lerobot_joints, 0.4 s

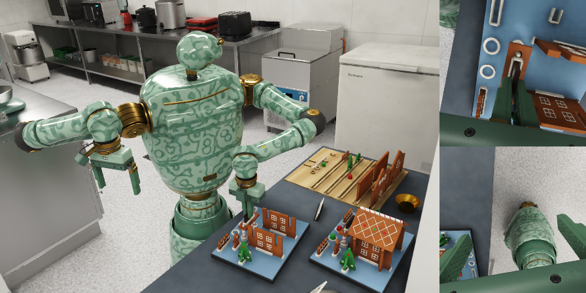R joints 152 80 -117 126 158 -131 144, 361 -361 322, 0 0 -100, -76 -65 0, 110. L joints 92 16 -95 104 112 -103 60, 426 12 108, 0 0 -100, 88 48 0, 5. Torso joints 258. Base. Camera 1267 -449 871, -81 37 -47, 45 89 -9
{"right_j1.pos": 151.9, "right_j2.pos": 79.7, "right_j3.pos": -116.7, "right_j4.pos": 126.1, "right_j5.pos": 158.3, "right_j6.pos": -130.8, "right_j7.pos": 143.8, "right_grip.pos": 100, "left_j1.pos": 91.8, "left_j2.pos": 15.8, "left_j3.pos": -94.6, "left_j4.pos": 104.1, "left_j5.pos": 111.9, "left_j6.pos": -103.0, "left_j7.pos": 60.1, "left_grip.pos": 5, "t1.pos": 258.4, "forward.pos": 0.0, "left.pos": 0.0, "turn_left.pos": 0.0}

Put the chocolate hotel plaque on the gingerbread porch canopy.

{"right_j1.pos": 152.2, "right_j2.pos": 79.7, "right_j3.pos": -116.6, "right_j4.pos": 126.1, "right_j5.pos": 158.7, "right_j6.pos": -131.1, "right_j7.pos": 144.0, "right_grip.pos": 100, "left_j1.pos": 90.6, "left_j2.pos": 15.8, "left_j3.pos": -93.9, "left_j4.pos": 103.9, "left_j5.pos": 111.1, "left_j6.pos": -103.7, "left_j7.pos": 60.3, "left_grip.pos": 5, "t1.pos": 257.1, "forward.pos": 0.1, "left.pos": -0.1, "turn_left.pos": 0.0}
